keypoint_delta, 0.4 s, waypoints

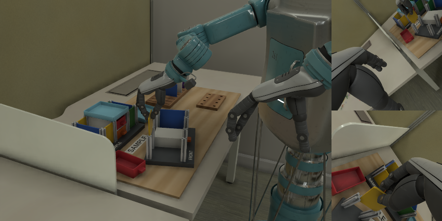R -39 371 812, -6 99 10, -99 -8 14, 0, tips 14 40 124, 24 53 125, 6 54 125. L 183 257 469, 0 100 0, 91 0 -40, 96, tips 15 12 123, 21 -106 124, 4 -106 125. Base. Camera 1278, 1 40 92, 100 -2 0

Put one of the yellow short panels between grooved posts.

R501510511503502488494501490t501515495i497491496m499494497 L500500500 B500500500
